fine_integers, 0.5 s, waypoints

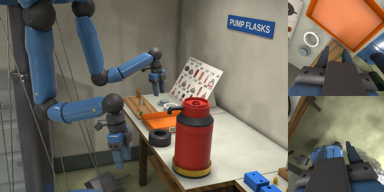R 412 -303 115, 17 -3 -99, -15 -99 0, 60. L 441 392 158, 12 7 -99, -52 -84 -12, 42. Base. Camera 679 -1319 735, -18 93 -33, 98 19 2
41204,-30318,11475,31058,-2372,2649,5989,44072,39173,15761,-29183,8371,-1500,4198,0,0,0

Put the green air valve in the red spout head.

41197,-30329,11473,31056,-2373,2653,5989,33549,41605,7211,-31116,4190,3,3898,-18,8,0
